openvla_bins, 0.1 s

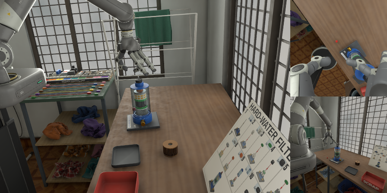R -74 -131 1292, 8 92 38, 80 17 -58, 42, tips 0 -34 158, 30 124 157, 0 31 160, -30 123 159. Base. Camera 1437, -8 -92 -38

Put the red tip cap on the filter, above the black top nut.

128 142 138 126 96 114 70 128 128 128 128 128 128 128 128 128 128 128 128 128 128 128
